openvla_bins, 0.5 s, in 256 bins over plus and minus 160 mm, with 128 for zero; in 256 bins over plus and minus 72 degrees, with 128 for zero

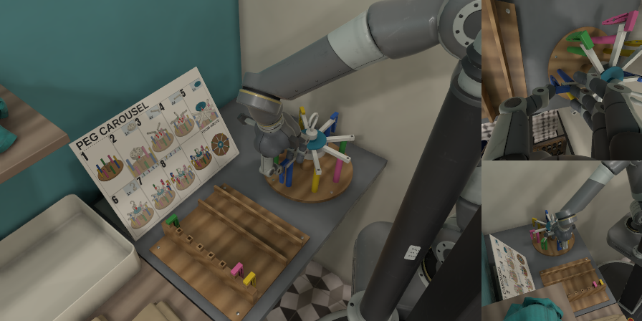R 112 1 1000, 25 49 83, 60 -76 27, 26, tips 0 -23 175, 30 29 178, 0 26 183, -30 29 178. Base. Camera 847, -4 -70 -71

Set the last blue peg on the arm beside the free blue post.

128 127 128 128 128 128 45 128 123 129 128 128 128 128 135 129 128 128 128 128 128 128
